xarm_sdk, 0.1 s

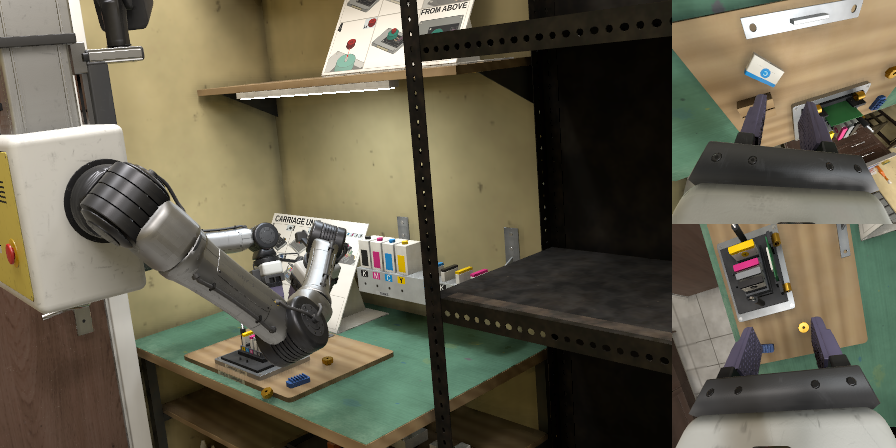R 536 70 184, 1 57 -82, 100 -1 1, 62. L 611 348 99, -9 -30 -95, -22 -93 31, 41. Base. Camera -376 -1344 678, 57 80 -20, 80 -59 -10
right.set_servo_cartesian([536.4, 70.4, 183.7, 179.5, -34.6, 89.8])
right.set_gripper_position(559)
left.set_servo_cartesian([610.7, 348.3, 99.4, 162.0, 1.0, -13.8])
left.set_gripper_position(374)
base.move(0.0, 0.0, 0.0)

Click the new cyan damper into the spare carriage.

right.set_servo_cartesian([536.4, 70.4, 183.8, 179.5, -34.6, 89.8])
left.set_servo_cartesian([613.0, 348.4, 96.3, 163.5, -2.9, -28.7])
